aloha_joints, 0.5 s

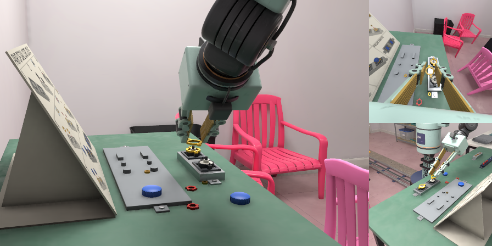R joints -58 57 94 90 -44 142, 741 686 96, 78 -7 -62, -10 -99 -1, 31. Torso joints 147. Camera -75 957 293, 94 -28 -21, -29 -96 2
[-1.009, 0.993, 1.632, 1.571, -0.773, 2.471, 0.18, 0.147]

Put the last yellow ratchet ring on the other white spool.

[-1.028, 1.038, 1.582, 1.734, -0.867, 2.463, 0.00, 0.147]
